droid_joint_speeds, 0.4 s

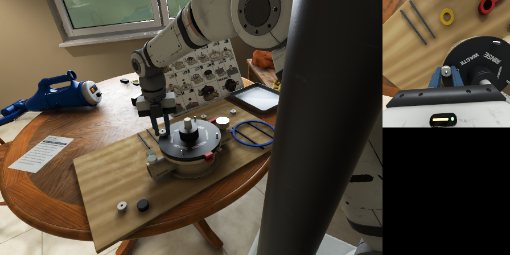R joints -78 32 86 0 63 39, 183 575 126, -1 0 -100, 62 -78 -1, 24. Torso joints 355. Base. Camera -214 145 529, 64 51 -57, 56 -82 -10

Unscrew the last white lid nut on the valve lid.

[0.01, 0.00, 0.00, 0.01, -0.01, -1.96, 0.87, 0.000, 0.000, 0.000, 0.000]
